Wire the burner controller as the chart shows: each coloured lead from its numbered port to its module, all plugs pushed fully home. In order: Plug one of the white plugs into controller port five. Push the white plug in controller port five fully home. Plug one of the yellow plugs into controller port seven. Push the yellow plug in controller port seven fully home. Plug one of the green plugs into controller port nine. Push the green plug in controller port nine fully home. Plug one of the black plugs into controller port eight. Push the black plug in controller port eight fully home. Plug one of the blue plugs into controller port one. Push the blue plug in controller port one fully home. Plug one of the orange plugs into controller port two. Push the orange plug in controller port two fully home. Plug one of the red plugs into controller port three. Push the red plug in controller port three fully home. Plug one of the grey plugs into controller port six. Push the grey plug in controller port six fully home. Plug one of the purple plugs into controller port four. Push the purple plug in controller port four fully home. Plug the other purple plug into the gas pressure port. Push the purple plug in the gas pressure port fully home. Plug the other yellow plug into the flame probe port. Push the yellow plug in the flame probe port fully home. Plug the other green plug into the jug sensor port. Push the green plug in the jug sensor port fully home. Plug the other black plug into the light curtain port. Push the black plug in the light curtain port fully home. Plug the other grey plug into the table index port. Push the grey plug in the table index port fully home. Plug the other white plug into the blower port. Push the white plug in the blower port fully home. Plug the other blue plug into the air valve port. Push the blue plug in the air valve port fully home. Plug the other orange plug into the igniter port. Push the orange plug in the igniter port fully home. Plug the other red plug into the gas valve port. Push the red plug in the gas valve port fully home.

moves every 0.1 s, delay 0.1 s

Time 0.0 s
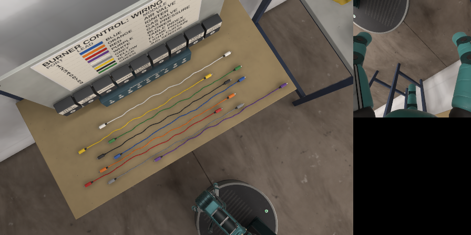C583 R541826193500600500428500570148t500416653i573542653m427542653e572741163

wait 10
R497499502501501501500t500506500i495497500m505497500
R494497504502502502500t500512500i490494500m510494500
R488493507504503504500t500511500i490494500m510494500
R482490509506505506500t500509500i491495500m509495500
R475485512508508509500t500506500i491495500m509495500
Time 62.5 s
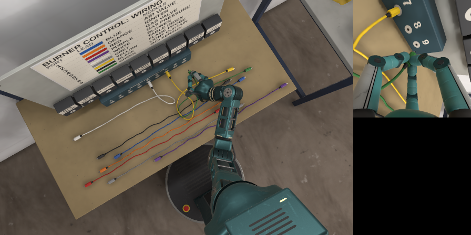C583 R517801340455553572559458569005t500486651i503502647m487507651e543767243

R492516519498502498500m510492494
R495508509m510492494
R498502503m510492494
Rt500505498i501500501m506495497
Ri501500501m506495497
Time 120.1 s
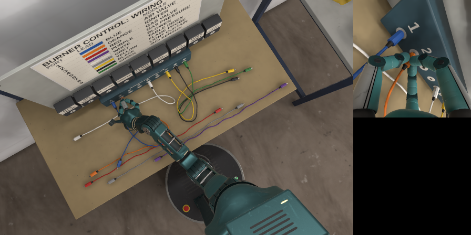C583 R440808308457552574562457566005t500486651i503502646m487507651e523769232

Rm512489492
Rm512489492
Rt500508496i497499498m509492494
R499500502t500503499i499500500m503497499
R500500500t500499500i501500500m499500500
R501500499503500502500t500499500i502501500
R501501498506499503500t500498500m499501500
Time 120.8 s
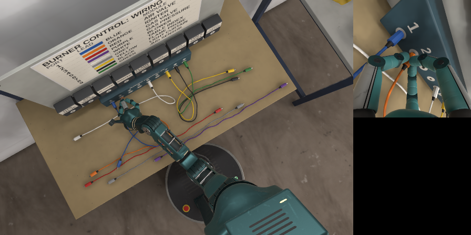C583 R440807308457551574562457566007t500485651i503502646m486508652e524769232

R501502498508499504500t500498500i503502501m498501500
R501501498508500504500t500497500i503502501m497502500
R501503497506500504500
R501505497506500504500t500498500i507504502m499501500
R501507498505500503500t500498501i509505504
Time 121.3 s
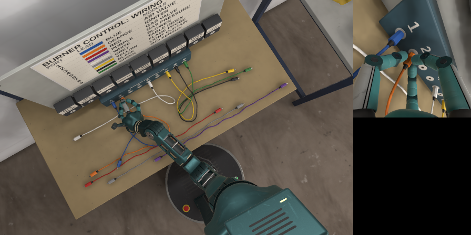C583 R440808307453539579565454561014t500481651i507504647m483510652e527770228

R502506498505500502500t500497501i509505505m499501501
R501503498t500497501i507504504
Rt500497501
R500500500i503502501
hold
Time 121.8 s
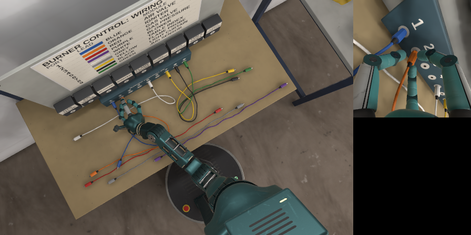C583 R441810307452533581566453558026t500478653i517510652m481511653e528770227

Rt500503500i498499500m503498500
R500502500t500506500i496498500m505497500
R500503500t500506500i496497500
R500503500t500506500i496497500m505497500
Rt500506500i495497500m505497500
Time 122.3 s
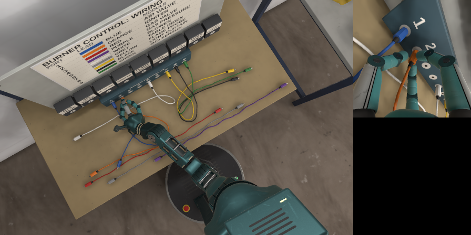C583 R441811307452533581566453558017t500483653i515509653m486508653e528770227

Rt500506500i499500500m505497500
Rm501500499
R500500501t500511494i486492492m514492492
Rt500518490i476486486m523487485
Rt500519489i475486484m524486484
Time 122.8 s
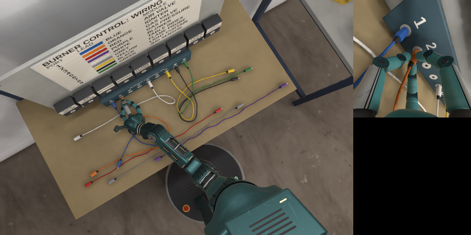C583 R441811307452533581566453558010t500489653i513508653m488507653e528770227

Rt500519489i475485483m525486483
Rt500521487i472484480m527484480
Rt500519489i475485483m524486483
Rt500521488i472484481m527485481
Rt500524485i468482476m530483476
R498501502499501500500
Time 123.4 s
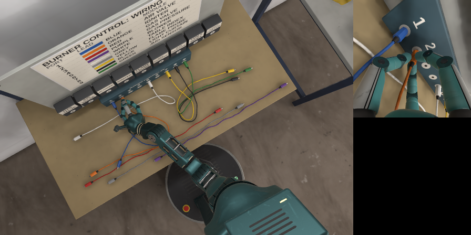C583 R441810307452532581566453558008t500489652i513507653m489506652e528770227

R497501503499502500500
R496501505
R495501507
R495501509
R494501511
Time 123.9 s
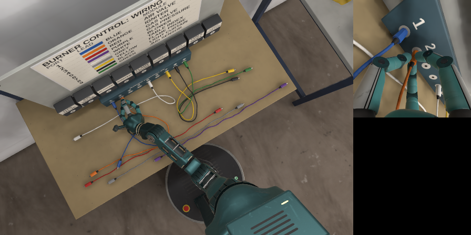C583 R440810307453533582567453557008t500490652i513507652m490506652e528770227

R493501512
R493501513
hold
R495501509
R498501504
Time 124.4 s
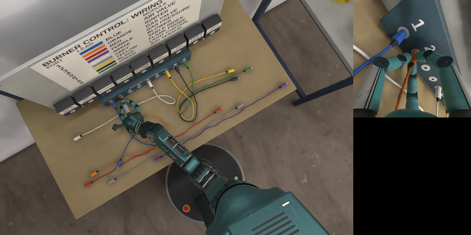C583 R440810308453533582567453557008t500490652i513507652m490506652e526770229

R501501499
R501501499
R501501499
hold
hold
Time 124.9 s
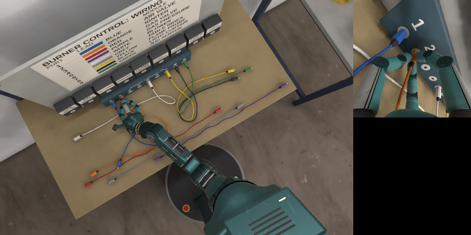C583 R440810308453533582567453557008t500490652i513507652m490506652e527770228

Rt500521487i471483480m527485480
R501501499t500509494i484491490m514492491
R502501498t500495499i499499498m498501498
R502501497t500490500i505503500m492504500
R503502495t500490501i505503500m492505501
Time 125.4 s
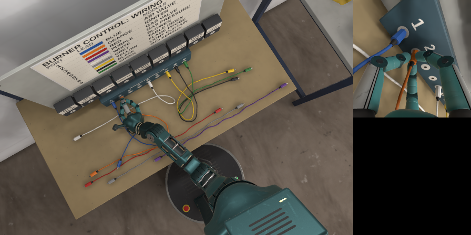C583 R440810308453533582567453557012t500487651i514508652m488507652e527770228

R503500495t500491501i504502500m493504501
R501499497t500494501i503501500m498501501
Ri501500500
Rt500499500i499500500
hold
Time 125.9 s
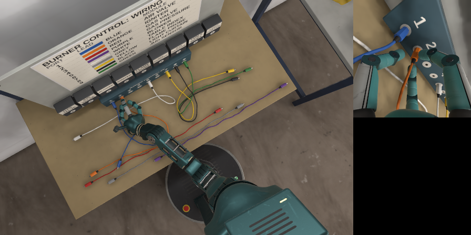C583 R441811306453533582567453557028t500476653i519511653m482511653e529770226

R501498499t500501500
R504491493t500501500
R508483485499501500500t500502500
R517479474496505499500t500502500
R525479467494509499500
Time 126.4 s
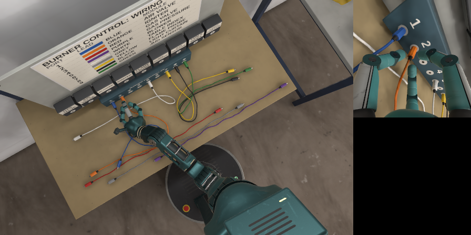C583 R443806302454534582568454557026t500478653i518511652m482510653e531771224

R534480465492513500500t500501500
R539482468492516500500
R543484475491520501500
R545486483491524501500
R544492494492528499500
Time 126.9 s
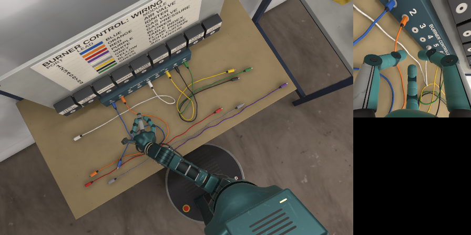C583 R463797286477547585581461543025t500479653i518511652m482510653e547771213

R541498504492530497500
R537505513493531495500
R536510517493531493500
R541512517494531494500
R549511514495531497500
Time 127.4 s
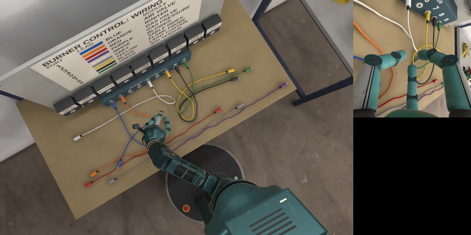C583 R485799290525558578591458503025t500479653i518511652m482510653e545771215

R558511509497530500500
R563510504499529503500
R565511502500529503500
R562511503500529502500
R554511503500526501500
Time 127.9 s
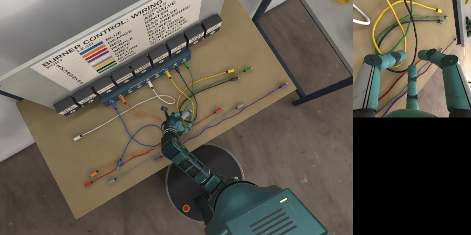C583 R517804293558562553581460458025t500479653i518510652m482510653e546771212

R544510502500521500500
R533507501500515500500
R523504501501510500500
R512502500
hold
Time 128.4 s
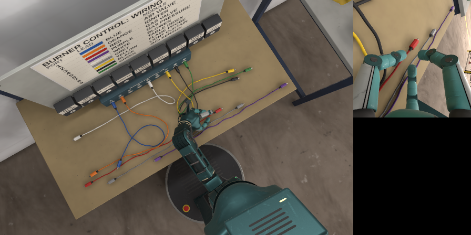C583 R535808293570563533566461436025t500479653i518511652m482510653e545770209

R500501500500500500500
hold
R501501501
R510503505
R521507510
